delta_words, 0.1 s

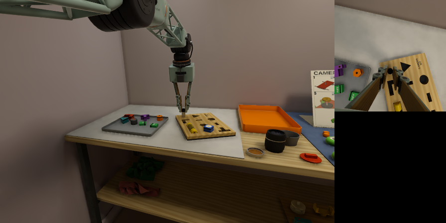R 81 252 911, 4 98 20, 97 1 -24, 19. Base. Camera 327, -1 29 96, 100 4 0

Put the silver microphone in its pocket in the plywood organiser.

R down 6 tipaway 0 close 6 B500500500
